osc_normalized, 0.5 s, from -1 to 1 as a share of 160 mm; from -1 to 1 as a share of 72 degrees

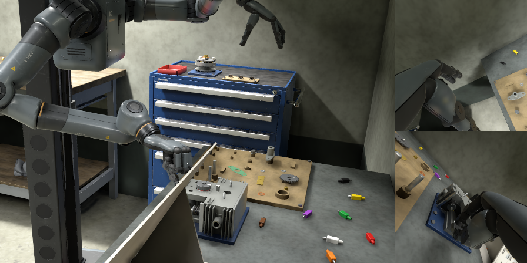R 411 -433 53, 26 -36 -90, 86 -33 38, 0, tips 17 37 123, 24 55 124, 6 45 63, -14 43 56. L 607 -12 363, 0 0 -100, -100 0 0, 96, tips 17 13 122, 29 -106 123, 6 -107 125, -18 -107 121. Base. Camera 523 -1417 522, -7 95 -32, 99 9 4

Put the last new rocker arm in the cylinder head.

[0.064, -0.016, -0.038, -0.013, -0.007, 0.030, 1.00, 0.000, 0.000, 0.000, 0.000, 0.000, 0.000, 0.000, 0.000, 0.000, 0.000, 0.000, 0.000, 0.000, 0.000, 0.000, 0.000, 0.000, 0.000, -1.00, 0.000, 0.000, 0.000, 0.000, 0.000, 0.000, 0.000, 0.000, 0.000, 0.000, 0.000, 0.000, 0.000, 0.000, 0.000]
